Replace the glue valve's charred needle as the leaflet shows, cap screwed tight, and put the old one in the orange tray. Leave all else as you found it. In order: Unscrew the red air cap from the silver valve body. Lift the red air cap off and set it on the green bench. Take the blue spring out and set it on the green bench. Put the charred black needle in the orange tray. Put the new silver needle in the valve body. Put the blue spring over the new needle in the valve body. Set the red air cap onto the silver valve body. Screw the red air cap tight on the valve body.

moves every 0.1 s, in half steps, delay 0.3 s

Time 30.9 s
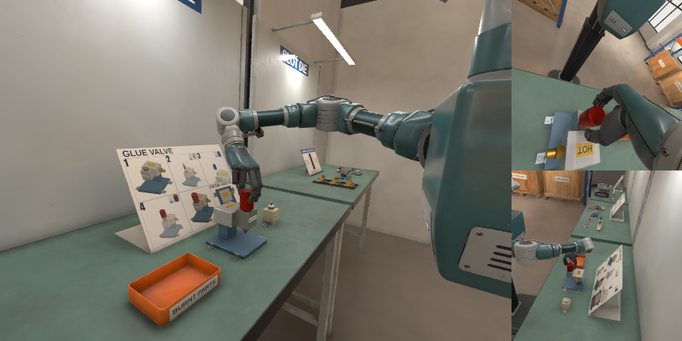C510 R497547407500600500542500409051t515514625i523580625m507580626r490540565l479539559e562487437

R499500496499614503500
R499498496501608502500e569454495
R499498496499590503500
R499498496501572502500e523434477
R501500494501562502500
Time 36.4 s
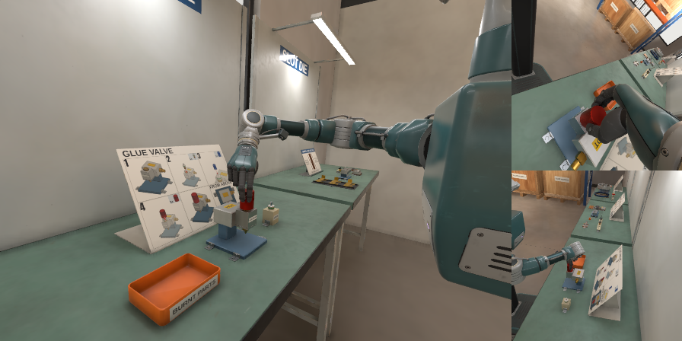C510 R497548407500600500497500400031t516525624i524570625m507571625r490543556l478542551e574502444

R498490494502378499500e426424446
R498490494502396499500e445418450
R501490494502418499500e462430458
R501490494502452499500e480456473
R501490494502478499500e490478485
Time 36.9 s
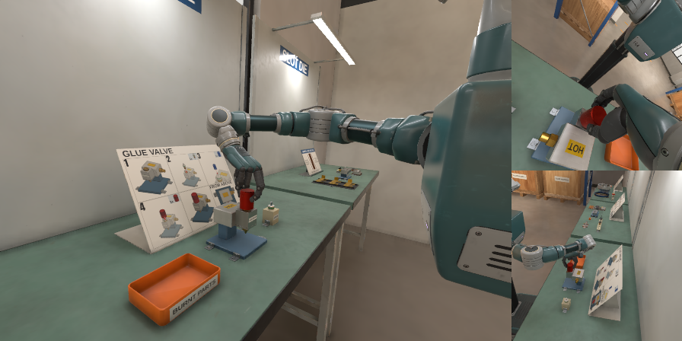C510 R497548407499600500586500448031t515525624i524570625m507571625r490543556l478542551e552494433

hold
hold
hold
Rt501521494i499490498m499489496
Rt500504500i500498500m500498500
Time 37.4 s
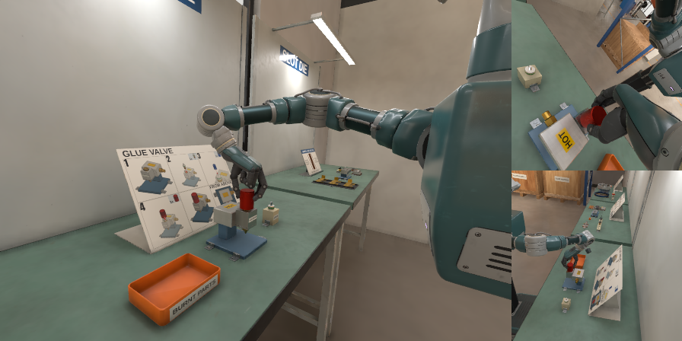C510 R497548408500600500599500485031t514524624i524570625m507571625r490543556l478542551e548484427

Rt500499500i500501500m500501500
R501492494t500499500i500502500m500502500
Rt500499499i500502499m500502499
Rt500499500i500503500m500503500
Rt500494499i500506500m500505500r500498502l500499502
Rt500494500m500503500r500499504l501497503
Rt500497500i500503500r500497504l501498505
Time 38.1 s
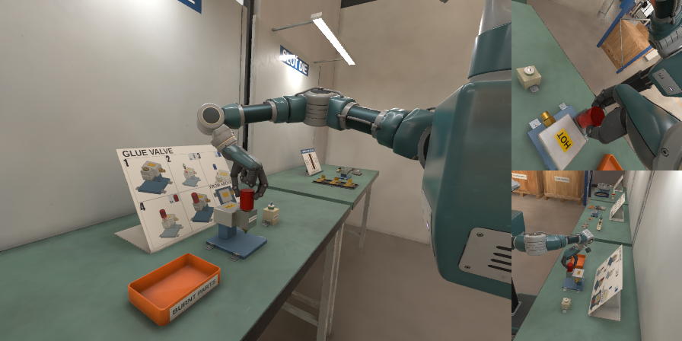C510 R497546407500600500599500485037t515521624i524572625m507573625r490543556l478542551e548484427

Ri500500501r500499506l500499503
R501500497500510500500t500498500i500503500m500503500r500499503l500500502
R501500497500532500500i500503500r500500502l500500502
R501500497500560500500r500500502e517508515
R501500497500590500500
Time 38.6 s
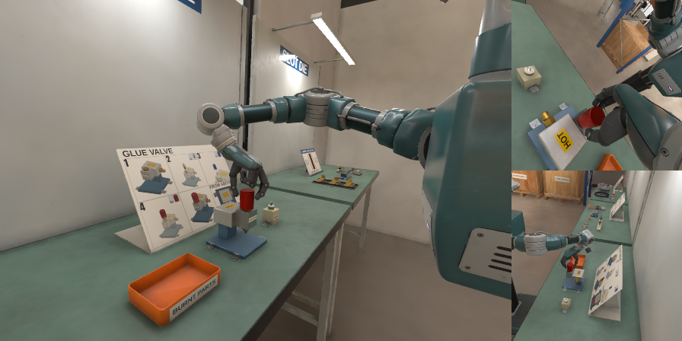C510 R497547407500600500599500485046t515516624i524577625m507577625r490540561l479539555e547484427

R502498499500612500500r500500502l500500502e553506537
R503500498498620501500r500500502e572502544
R502498496498622501500
R502498496500622500500l501500501
R501498497500622500500
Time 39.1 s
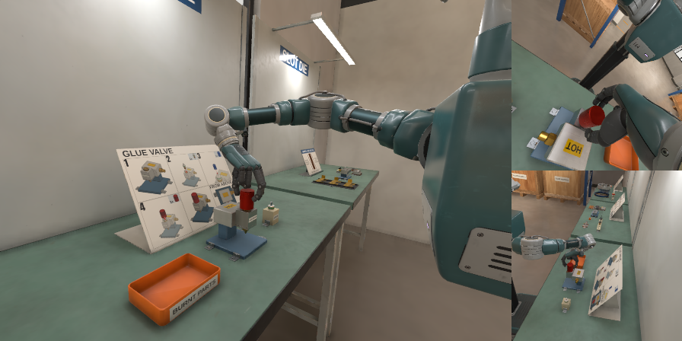C510 R497547407500600500574500433051t515514624i524580625m507580625r490540564l478539558e554485432

R501500497501622502500
R499498496499620503500
R501498494499612503500e587470507
R499498496499604503500
R499498496501590502500e545442485
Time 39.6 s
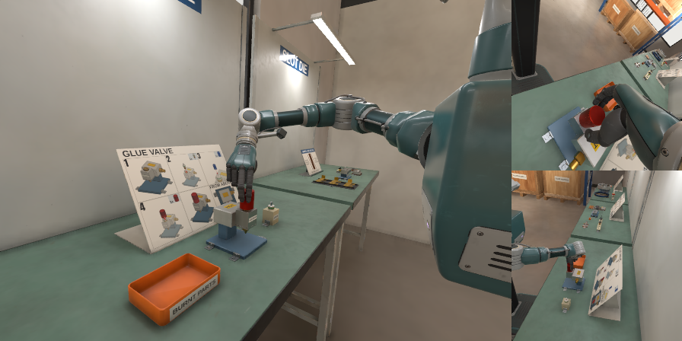C510 R497547407501600501478501402051t515514624i524580625m507580625r490540566l479539559e577485442

R499500496501576502500
R499500496501568502500e506420465
R501500494500564500500
R502498496500560500500e487430463
R502498496500558500500e492468481
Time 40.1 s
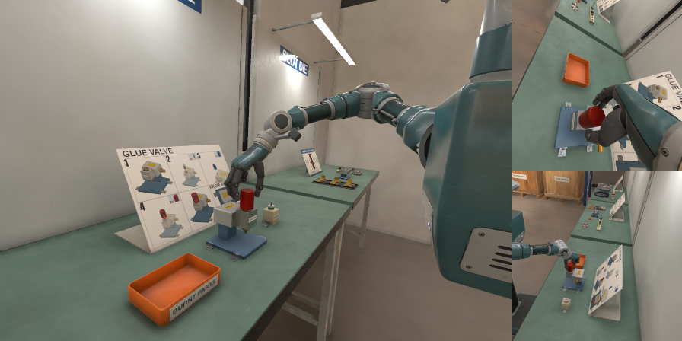C510 R497547407501600500412501452051t515514624i524580625m507580625r490540566l479539559e592473441

R502500499500558500500e495504503
R500500500500558500500e493526514
R499500498500574500500e480548525
R499500498500594500500e456558524
R499498498501610502500
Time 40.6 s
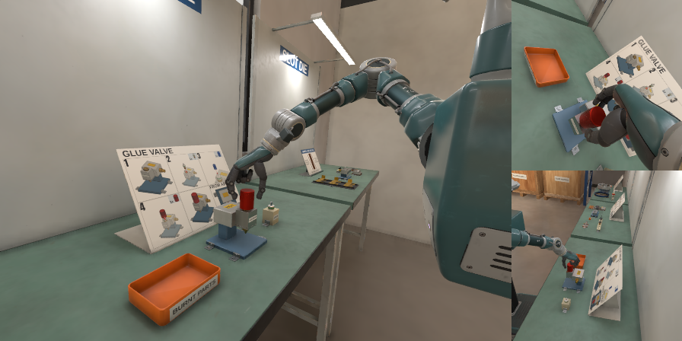C510 R497547407501600500400501502051t515514624i524580625m507580625r490540566l479539559e590461434

R499498496501618502500
R500500493502622499500
R501502494501622497500t500501500e390484446
R501502497501622497500t501502500i500499500m500499500
R502500496499622498500t501509500i499496500m500496500r500500499l500500499e413504452
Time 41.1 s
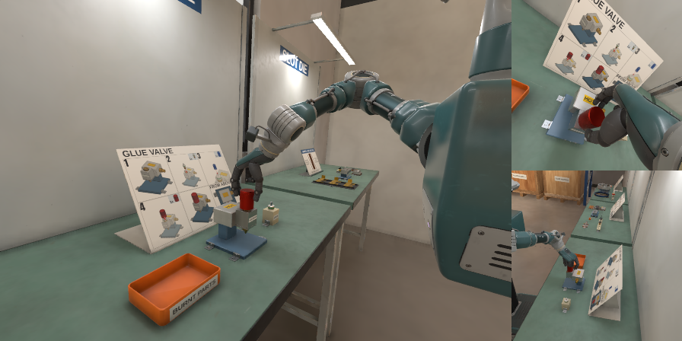C510 R497547407499600499432500574051t515514624i524580625m507580625r490540566l479539559e576467435

R504500495499610498500t500503500i500499500m500499500r499500500l500500501
R504500495501588497500t500509499i500495500m500496499r500500498l500500499
R502500496501554497500t500501500i500498500m500498500r500500501l500500501
R501500497499524498500t500506500i500492500m500492500
Rt500497501i500488500m500489501r500500501
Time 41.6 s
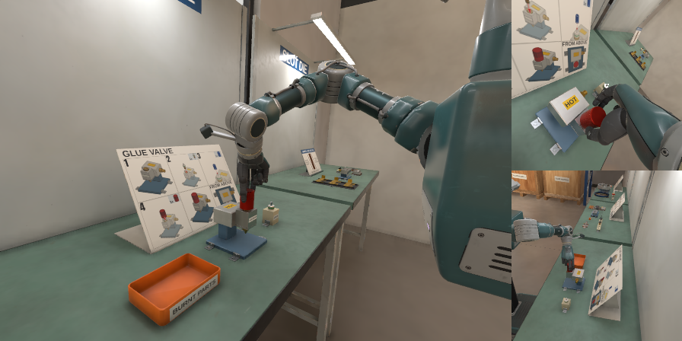C510 R497547407499600500529500596043t515519624i523578625m507577625r490540565l479539559e554466424

Ri500488500m500488500
Rt501507499i500499500m500498499
R498500494500500500500t502525494i499496498m499495497r500500497l500500498
Rt504538487i498491496m499490494l501500497
Rt504537486i498485495m499485493r500500497
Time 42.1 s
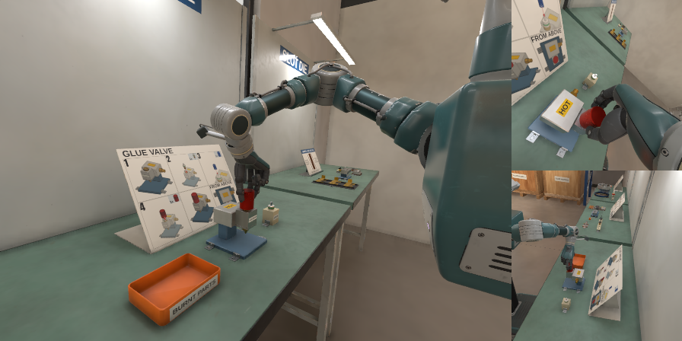C510 R497547408500600500551500586035t514518625i524568626m507569626r490540566l479539560e550468422

R503498498500484500500t504535487i498481495m499481493r500500497l501501497
R502498499500460500500t502526492i498485496m500485495r500500497e519488507
R502498499500432500500t501524493i498487497m500486496r500500497l500500498
R502496499500406500500m500487496r500500497l500500498
R502496499501390502500l500500498e573492541
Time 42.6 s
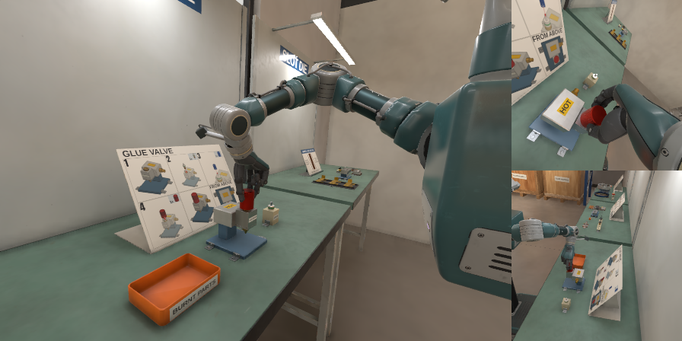C510 R497548407500600500548500588031t516524624i524570625m506571625r490540563l479539557e550468422

R502496499501384502500t501529490i499486496m500486494r500501497l500501498
R502496499501384502500t502534488i498485496m500485494l500501498e598510550
R500496500500384500500t502537486i498483495m500483493l500501498
R499496498501386502500r500501499e609534548
R500496500501388502500t502536486l500501499
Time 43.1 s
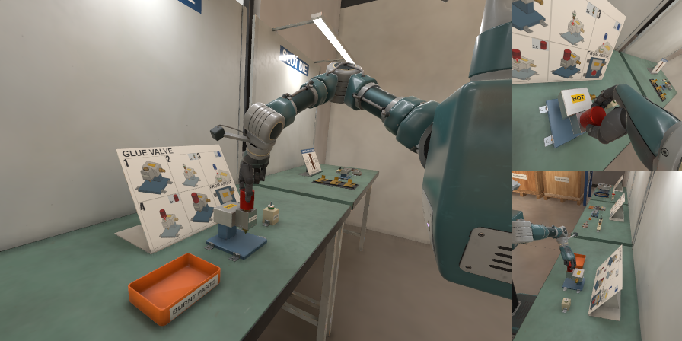C510 R497547407500600500472500596032t516523624i524569625m506570625r490540559l479540553e564466430

R500494500501396502500r499501499e586534529
R500494500498408501500
R499496498498418501500
R499494498499424503500r500501499
R499494498499426503500e519558518
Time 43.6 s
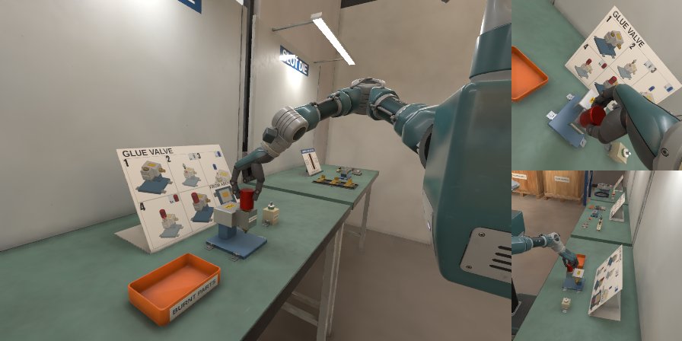C510 R497547407501600500405501531031t516523624i524569625m507570625r490542557l478542551e588473440

R497494499499426503500e508582523
R497494499498420501500e493590522
R497492499500414500500e474584515
R500492500498406501500e457568507
R500492500498396501500
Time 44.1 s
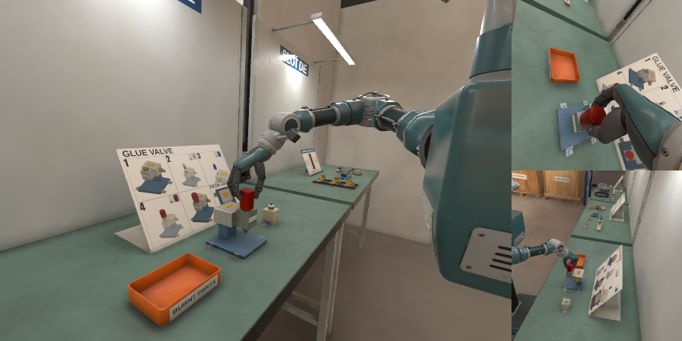C510 R497547407500600501406501465031t515523624i524569625m507570625r490543556l478542551e595484444

R499492498497388499500
R498492497499384498500e401514481
R498492497500386500500e399504474
R499490496500404500500e413502474
R501492497499426498500e436492475
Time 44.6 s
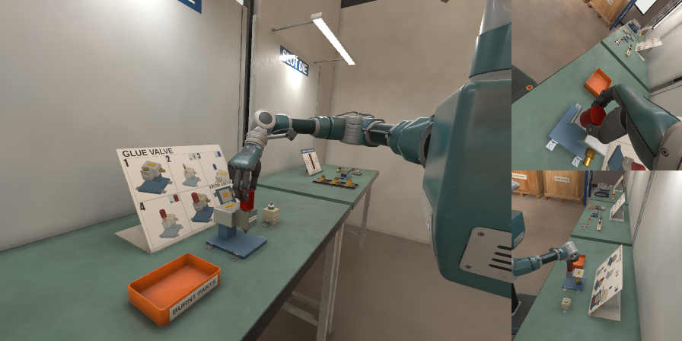C510 R497547407500600501464501407031t516524624i524570625m507571625r490543556l478542551e582499446

R501496497499458498500
Rt503532489i498484496m499483494r500501500
Rt502525493i498488497m499486495
hold
hold
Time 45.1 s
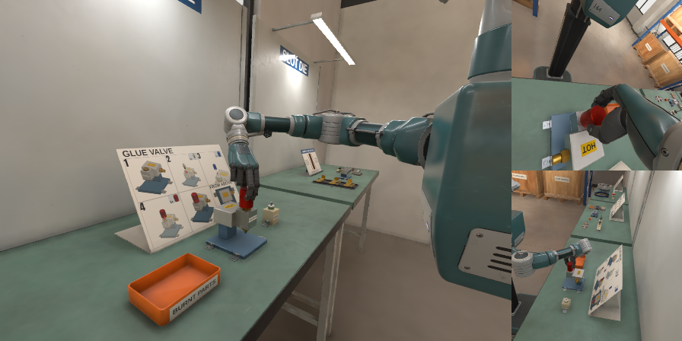C510 R497547407500600500535500406031t514524624i524570625m507571625r490543556l478542551e565498440

hold
R502478496
R502458496
R501438497t503528491i499487496
R503434498e499468496
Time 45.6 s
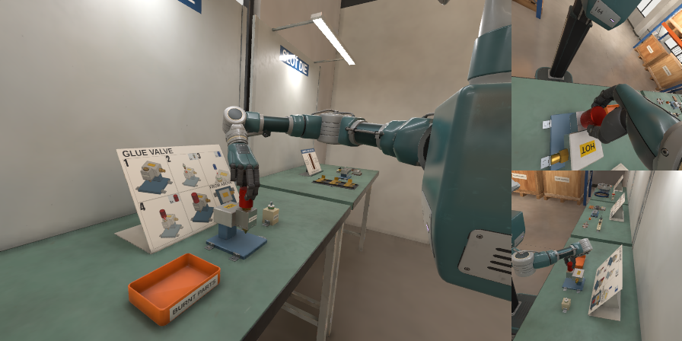C510 R497546407500600500536500407032t514523624i524569625m507571625r490543556l478542551e564498440

R517438508500504500500t504531489i498486496m499484494
R538454521500510500500t505534487i497484495m499482493
R564478539500520500500t505536486i497483495
R585494552500526500500m499481493
R596502559500530500500e621512528
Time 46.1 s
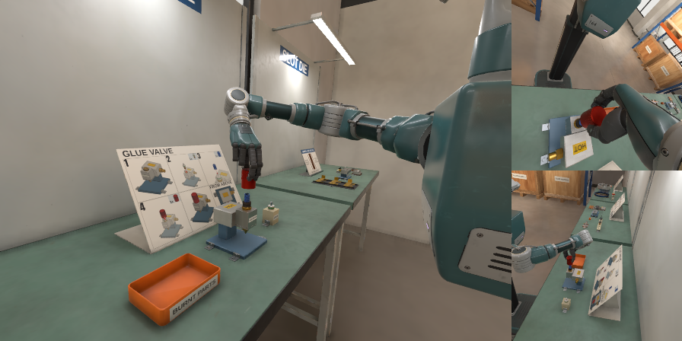C510 R499532408500600500534500406031t513524624i524569625m506571625r490543556l478542551e565492440

R598504557500530500500e620510519
R597508556501530497500e616512509
R595516557501530497500
R589532554500528500500
R581550550500524500500
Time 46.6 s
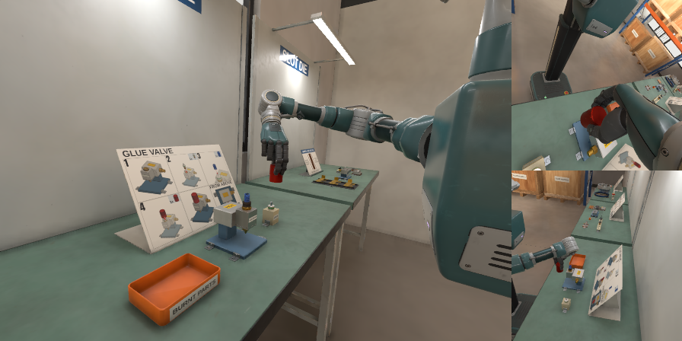C510 R521531422499600500511500401031t514524624i524569625m506571625r490543556l478542551e591494446

R566572538500520500500
R547586527501514497500
R527598516502508499500
R513602506500504500500
R506600501500502500500e506516501
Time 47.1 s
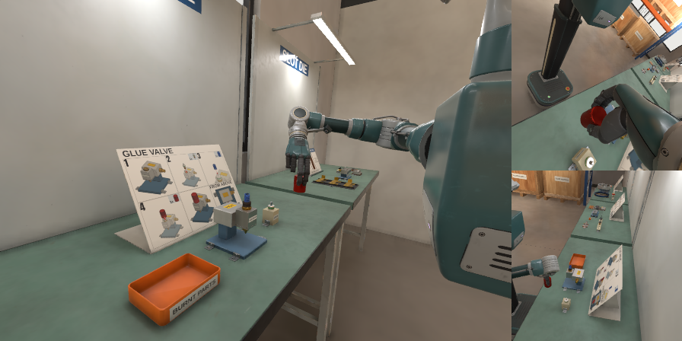C510 R541543435499600500490500401031t514524624i524569625m506571625r490543556l478542551e616501445

R502592499e493510504
R501574497
R501552497
R501526497
hold
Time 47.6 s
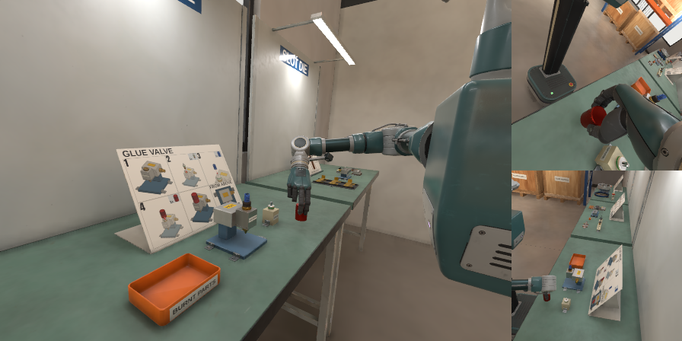C510 R543568437501600500487500401031t514524624i524569625m506571625r490543556l478542551e620506444

hold
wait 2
R501504497
R501512497
R501518497t506535486m500481492
R501516497
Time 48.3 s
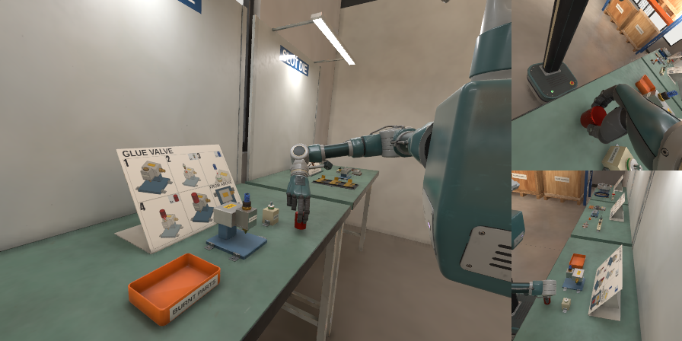C510 R543574437500600500487500401031t514524624i524569625m506571625r490543556l478542551e619507445

R501508497
R501502497t503527491i498486496m499485495
Rt500510498i499495499m499495499
Rt499500500i500501500m500501500
Rt500499500i500501500m500501500
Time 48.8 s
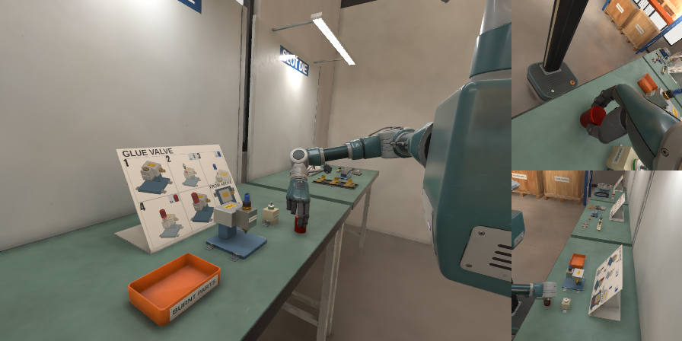C510 R543577437500600500487500401031t515524624i524570625m507571625r490543556l478542551e618508445

Rt500499500i500502500m500502500
Rt500499500i500502500m500502500
Rt500494500i500506500m500506500r500499501l500499501
Rt500492500i500507500m500507500r500500503l500500503
Rt500495500i500504500m500504500r500499505l500499504
Rm500500499r500497505l501497504
Rt500501500m500499500r500498506l501498505
Rm500499500r500500503l500500503
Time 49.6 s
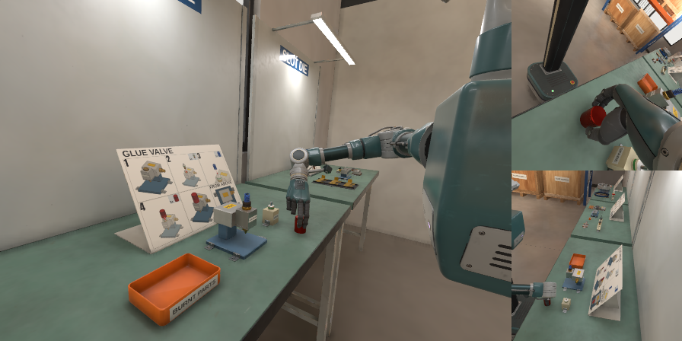C510 R543577437500600500487500401045t515517624i524577625m506578626r490543557l478541552e618508445

Rr500501503l500501503
Rr500500502l500500502
Rl501500501
Rl501499501
R501488497500502500500t500498500i500502500m500502500
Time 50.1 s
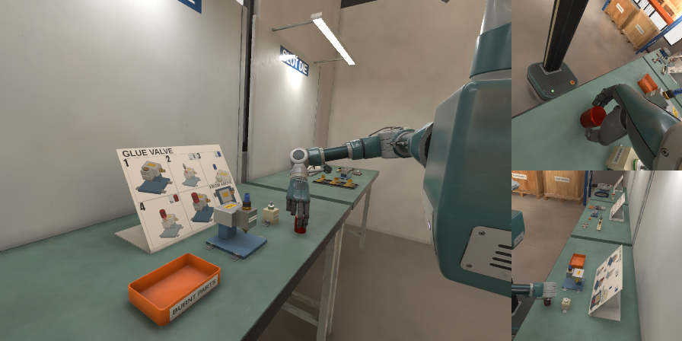C510 R543577437500600500487500401047t515516624i524578625m506578625r490541564l478540558e618508445

R501472497500504500500
R501448497500506500500i500502500m500502500
R499426496500510500500
R493408493500514500500
R483400485500516500500
R467402476500520500500t500506500i500494500m500494500
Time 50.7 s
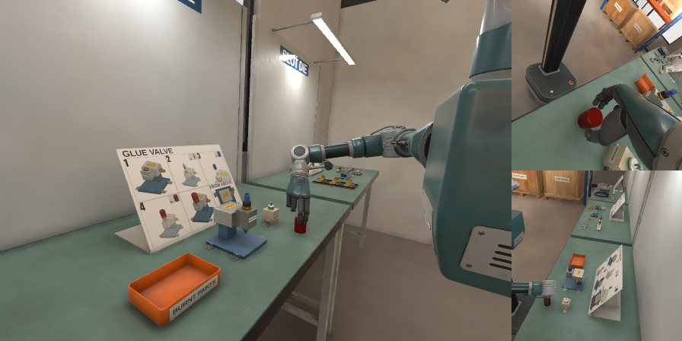C510 R543572437500600500485500401051t515514624i524580625m506580625r490541566l479539560e620507444

R452410467500524500500t500511500i500489500m500489500e481476503
R438424457500526500500t501509499i500496499m500496499l500500499
R425442449500526500500t500501500i500499500m500499500l500500499
R416460443500526500500t500502500i500497500m500497500l500501500
R411472441500526500500t501508499i499494500m500494499l500500499
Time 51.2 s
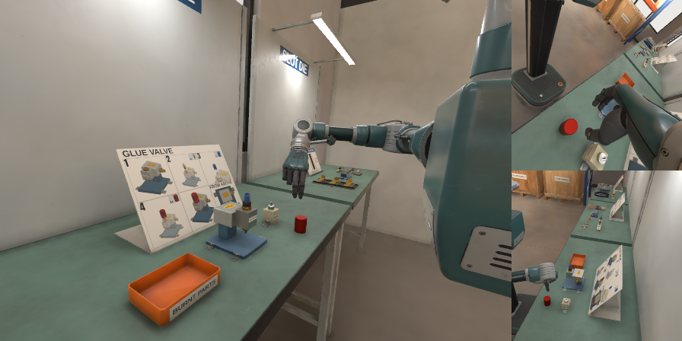C510 R537549433500600500470500405041t515518625i524575626m506575626r490541566l479539560e620503444

R410480440500526500500t502523493i499487497m500488496r500500497l500500498
R410484437501526502500t500501500i500499500m500499500r500500501l500500501e436478504
R415486441501526502500l500500501e433476501
R421490446501524502500r500500502e437482499
R438500457499518503500e450488497
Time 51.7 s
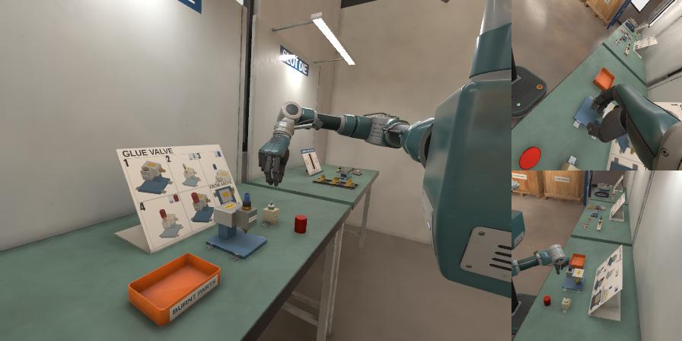C510 R516539420501600500449500414021t516531623i523567625m506567624r490541565l479539559e606498447

R456516469499512503500
R476528482
R489536491500504500500
R497538495
R501536497
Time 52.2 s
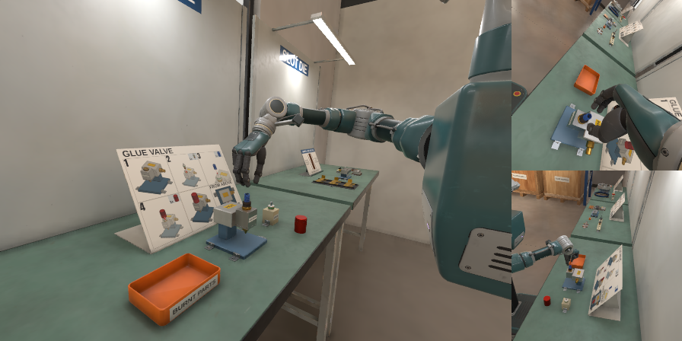C510 R498538408500600500435500424029t515525624i524569625m506569625r490541566l478539560e591493446

R502528496
hold
hold
R501498497
hold
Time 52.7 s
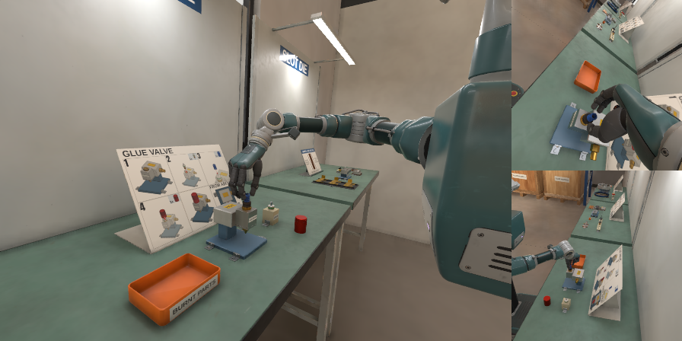C510 R497547407500600500433500425029t515525624i524569625m506569625r490541566l478539560e590497446

hold
Rt500505500i500495500m500495500
hold
Rt500505500i500495500
Rt500504500i500495500m500495500
Rt500504500i500495500m500495500
Ri500495500
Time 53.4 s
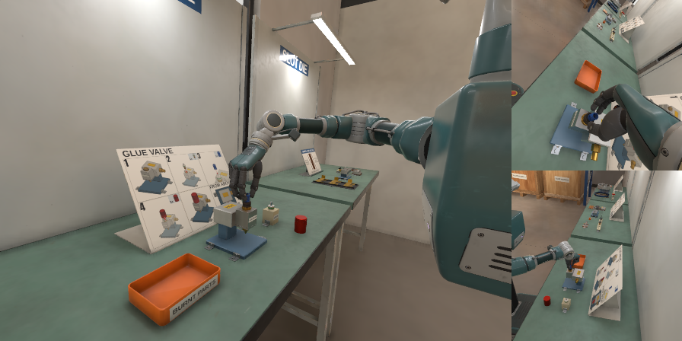C510 R497547407500600500433500425021t515529624i524565625m506565625r490540566l478539560e590497446

Rt500504500i500495500m500495500
Rt500504500i500495500m500495500
Rt500499500i500498500m500495500
Rt500503499i499498499m500500499
Rt501508497i499497498m500499498r500500498l501500499
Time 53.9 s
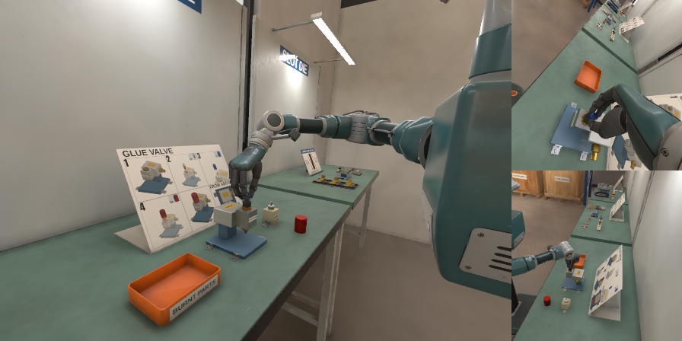C510 R497547407500600500433500425010t515533624i524558626m506559625r490540566l478539560e590497446

Rt501512496i499496498m500498498r500500497l501500497
hold
Rt501509498i499495499m500496499r500500497
Ri499494498r500500497l501500497
Rt502508498m500495498
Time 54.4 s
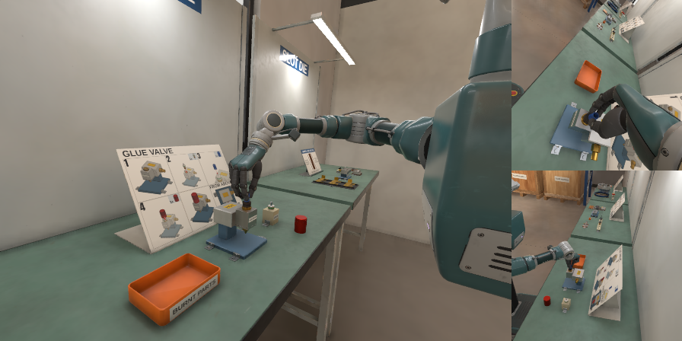C510 R497547407500600500433500425007t515535624i524557625m506558625r490540564l479539558e590497446

Rt502509497r500500497
R501496497r500500497l500500498
R501482497t502510497l500500498
R502468499r500501497l500501498
R510460501
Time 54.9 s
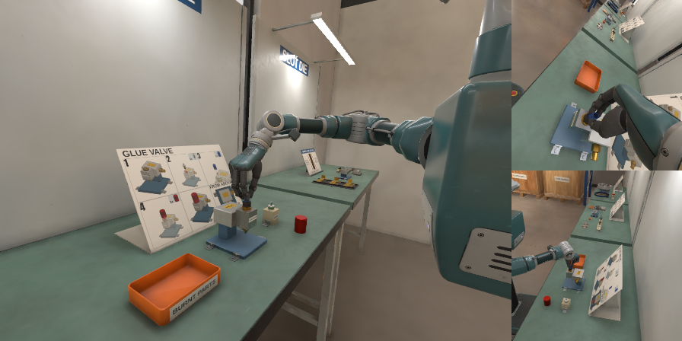C510 R497547407500600500433500425007t515535624i524557625m507557625r490540560l479539554e590497446

R524462503
R550476507
R577496514r499501499l500501499e578506501
R594516519e594514498
R598528521
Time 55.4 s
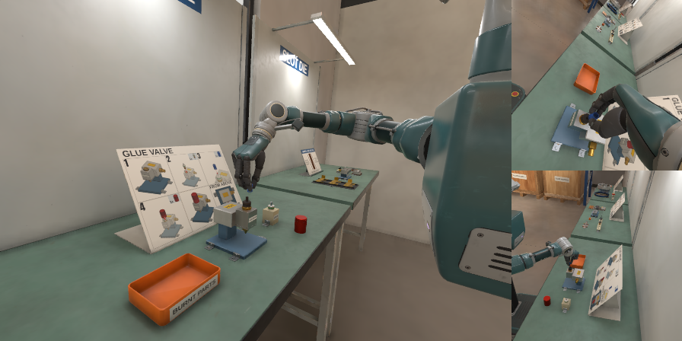C510 R500540408500600500433500425007t515535624i524557625m507557625r491541557l479540552e592495446

R591548519
R578566516m499495498r500501499l500501500
R554584510
R535594506
R517600501
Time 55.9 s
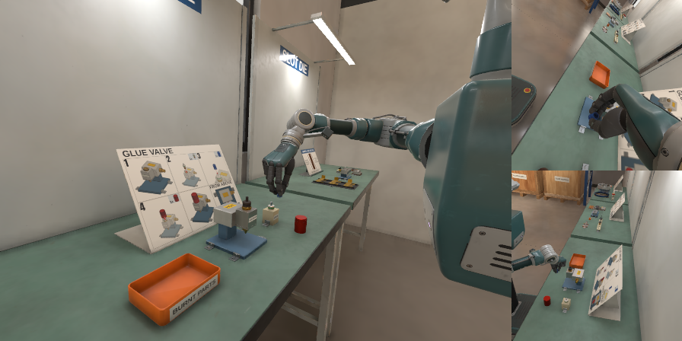C510 R523547413500600500433500425007t515535624i524557625m507557625r490542556l479541551e615499445

R507598500
R502586499
R501570497e489508505
R501548497
R501530497
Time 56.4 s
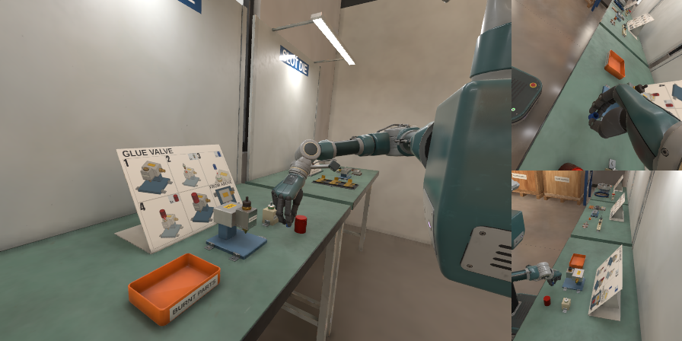C510 R529571415500600500434500425006t515535624i524557625m506557625r490543556l478542551e622506444

R501522497
R501518497
hold
R501502497t502507498i499496499m500497499
Rt501503500i500499500m500499500
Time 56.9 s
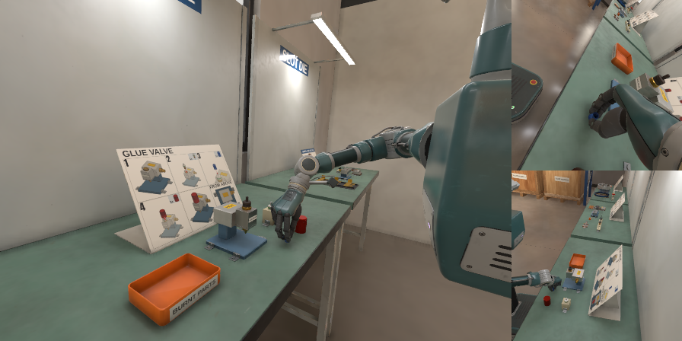C510 R529581415500600500434500425006t515535624i524557625m506557625r490543556l478542551e620508444

Rt500499500i500501500m500501500
Rt500499500i500501500m500502500
Rt500498500i500502500m500502500
Rt500498500i500503500m500503500
Rt500494500i500507500m500507500r500499501l500499501
Rt500495500r500497503l500500503
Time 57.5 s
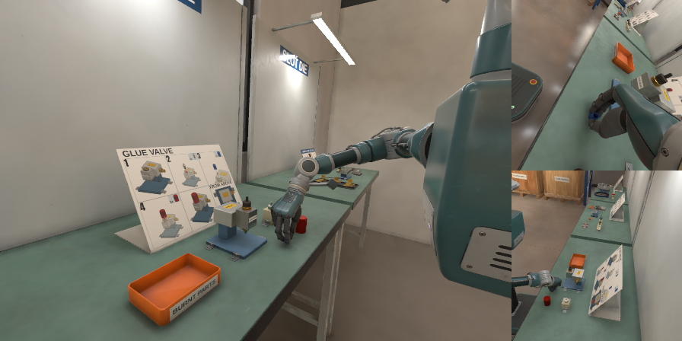C510 R529582415500600500433500425010t515534624i524558625m506558625r490543556l478542551e619508444

Rr500498506l500499504
Rr500499504l501498506
Ri499500500r500500503
Rr500501504l500499502
Rl500500502
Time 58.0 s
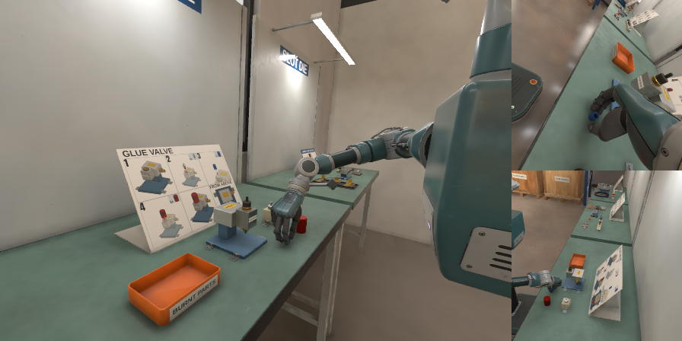C510 R529582415500600500433500425022t515528624i524565626m506565625r490540560l478541554e619508444

Rr500501503
Rr500500502
hold
R501488497t500496500i500505500m500505500r500499501l501499501
R501468497
R501442497i500504500
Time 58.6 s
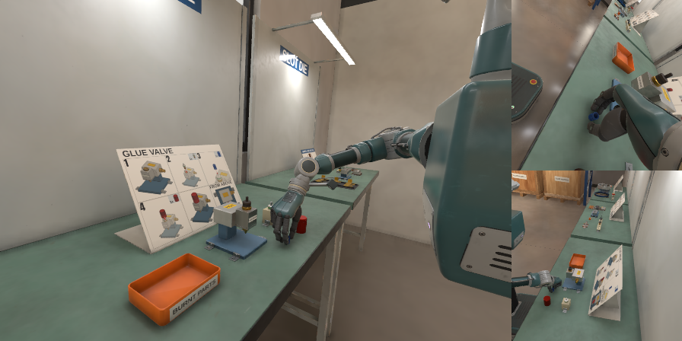C510 R529582415500600500433500425023t515528624i523565625m506565625r490541565l478540559e619508444

R501416497
R497398495
R492388496
R477388491
R460394486e461468509
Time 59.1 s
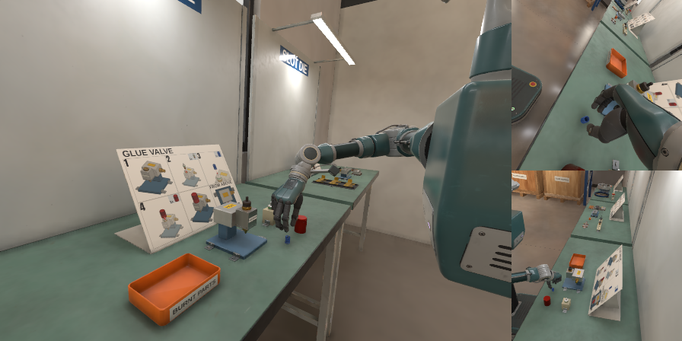C510 R529569415500600500433500425031t515524624i523570625m506570625r490540566l479539560e622506444

R435412481t500497500i500503500m500503500
R412436476
R400462472
R399478471
R415496477
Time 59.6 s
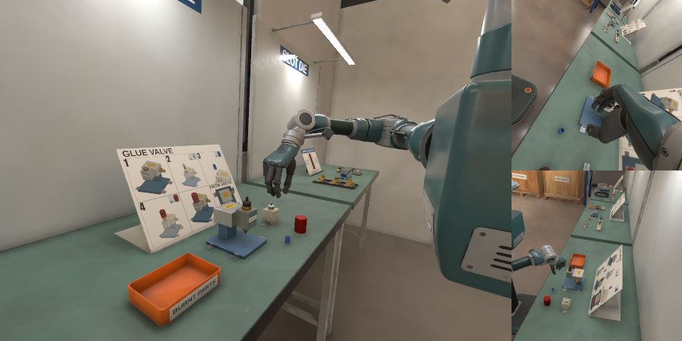C510 R519544412500600500433500425034t515523624i523571626m506572625r490540566l479539560e615499445

R440514482
R466532489e468506499
R487542494e488510501
R498544497e498512501
R501544497
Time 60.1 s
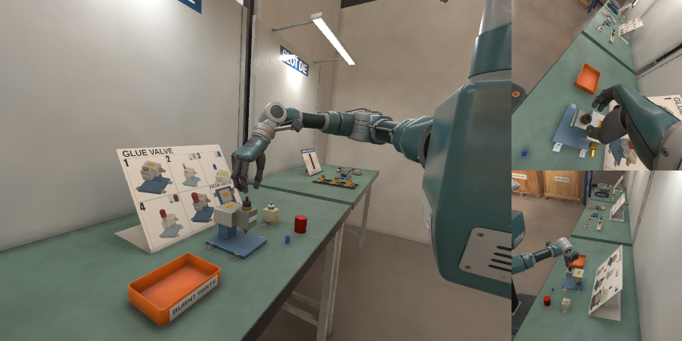C510 R498542407501600500434500425037t515521624i523573626m506573625r490540566l479539560e592496446

R499532496
hold
hold
hold
hold
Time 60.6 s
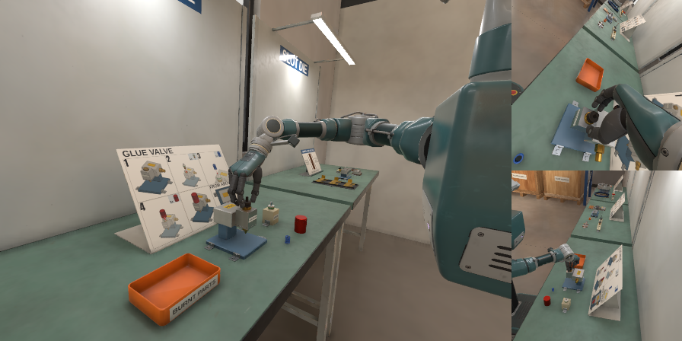C510 R497552407500600500433500425037t515521624i523573626m506573625r490540566l479539560e590498447

hold
Rt500505500i500495500m500495500
hold
Rt500505500i500495500
Rt500504500i500494500m500495500
Rt500504500i500495500
Rt500504500i500494500m500495500
